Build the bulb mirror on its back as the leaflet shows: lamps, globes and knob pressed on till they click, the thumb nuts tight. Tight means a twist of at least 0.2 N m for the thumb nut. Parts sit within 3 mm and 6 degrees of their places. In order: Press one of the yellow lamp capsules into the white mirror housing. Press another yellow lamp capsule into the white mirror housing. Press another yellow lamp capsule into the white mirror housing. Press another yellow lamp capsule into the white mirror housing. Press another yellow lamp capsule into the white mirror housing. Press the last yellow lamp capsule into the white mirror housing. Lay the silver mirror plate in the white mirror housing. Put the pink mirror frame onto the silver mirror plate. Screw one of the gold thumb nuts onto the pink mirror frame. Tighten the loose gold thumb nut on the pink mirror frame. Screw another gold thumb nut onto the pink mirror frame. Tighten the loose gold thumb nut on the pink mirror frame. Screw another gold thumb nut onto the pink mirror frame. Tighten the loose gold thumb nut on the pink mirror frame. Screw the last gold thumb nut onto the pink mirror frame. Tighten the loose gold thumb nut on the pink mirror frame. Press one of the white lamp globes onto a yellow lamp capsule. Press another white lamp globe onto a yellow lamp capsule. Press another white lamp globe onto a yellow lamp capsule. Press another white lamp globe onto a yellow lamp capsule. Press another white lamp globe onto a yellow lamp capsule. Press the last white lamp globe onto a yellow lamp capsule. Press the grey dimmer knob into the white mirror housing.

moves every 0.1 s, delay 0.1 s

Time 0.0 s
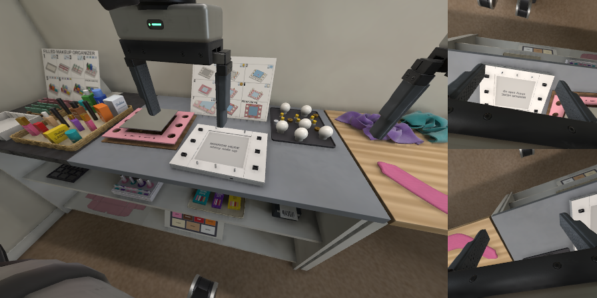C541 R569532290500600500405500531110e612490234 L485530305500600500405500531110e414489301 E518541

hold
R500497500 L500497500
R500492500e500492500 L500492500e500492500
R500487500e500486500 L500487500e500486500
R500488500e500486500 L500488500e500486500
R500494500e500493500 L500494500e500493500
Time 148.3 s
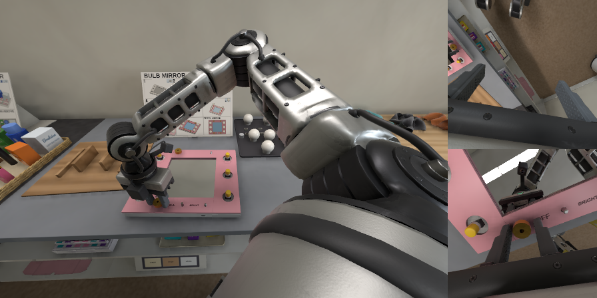C539 R454597309500600500599500512035e512514341 L419510236500600500432500427110e402487174 E452539

R500501500500442500500
R499500500500443500500
R500500500500443500500
R500500500500443500500
R501500500500442500500e500502500
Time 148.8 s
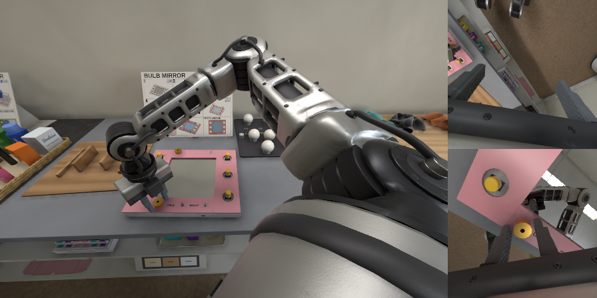C539 R454597309500600500548500588035e513517342 L419510236500600500432500427110e402487174 E452539

R500500500500442500500
R500500500500443500500
R500500500500443500500
R500500500500442500500e501502501
R500500500500442500500
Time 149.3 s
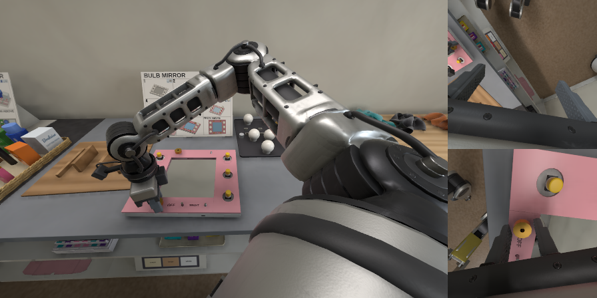C539 R454597309500600500447500585035e513518342 L419510236500600500432500427110e402487174 E452539

R500500500500443500500
R500500500500443500500e500502500
R499500500500443500500
R499500500500442500500
R500500500500442499500
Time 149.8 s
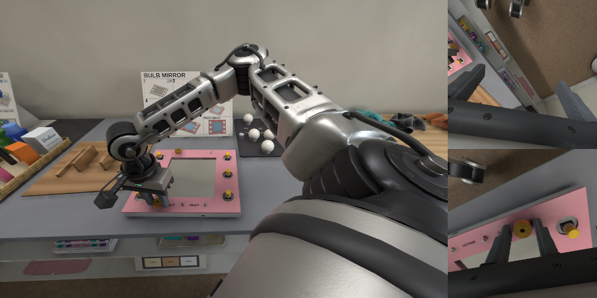C539 R454597309500600500400500496035e513519342 L419510236500600500432500427110e402487174 E452539

R500500500500443499500e499500500
R500501500500443500500
R500500500500442500500
R501500500500442500500
R500500500500443500500e500501500
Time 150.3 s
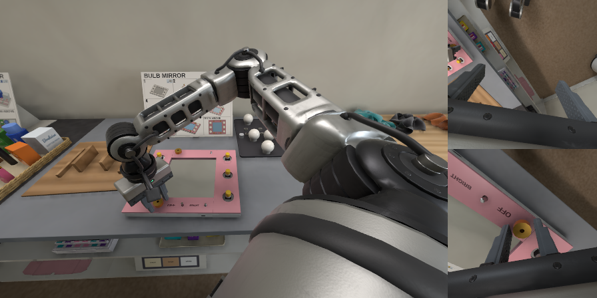C539 R454597309500600500455500411035e514521343 L419510236500600500432500427110e402487174 E452539

R500500500500444500465
R500500500500462500500
R500500500500484500500
hold
R500500500500501500500
